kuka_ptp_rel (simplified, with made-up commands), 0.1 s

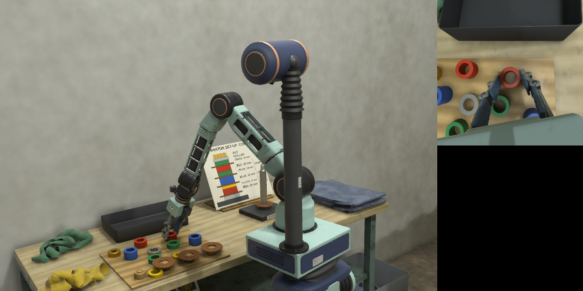R joints -12 41 2 113 80 -4 -75, 594 121 905, 46 5 -89, 13 -99 0, 52. Torso joints 424. Base. Camera -942 1148 1674, 74 -63 -22, -66 -75 -5

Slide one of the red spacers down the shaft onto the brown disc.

PTP_REL {A1 4.95, A2 -1.33, A3 5.62, A4 0.14, A5 8.68, A6 -3.13, A7 -10.28}
GRIP(42.0)
SET_torso({t1 -1.1})
